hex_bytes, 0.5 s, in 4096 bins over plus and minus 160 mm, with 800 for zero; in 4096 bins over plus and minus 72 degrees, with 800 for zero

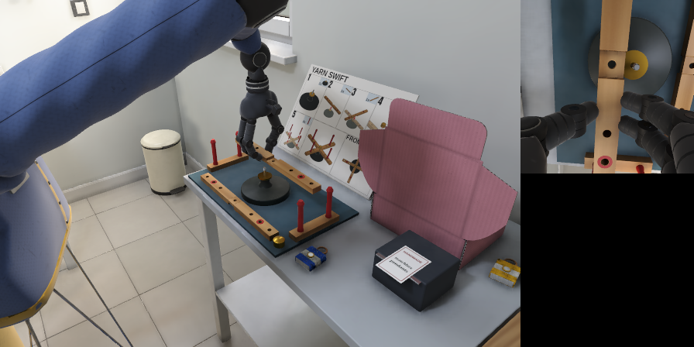R -16 503 997, 3 100 2, -82 3 -57, 22, tips 0 -21 176, 15 23 178, -15 23 178. Base. Camera 617, -2 50 86, 100 4 0

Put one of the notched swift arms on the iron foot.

7F99307ED800800800F4B800800800800800800800800800800800800
